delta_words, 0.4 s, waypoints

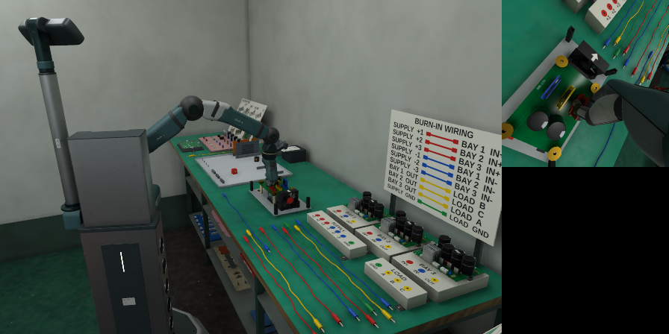R 60 636 1583, -21 80 56, 15 60 -79, 0, tips 40 56 113, 20 41 118, 6 35 74. Base. Camera 1527, -1 33 94, 100 3 0

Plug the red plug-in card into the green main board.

R left 1 down 1 near 1 tipaway 0t488499503i500502501m500500500
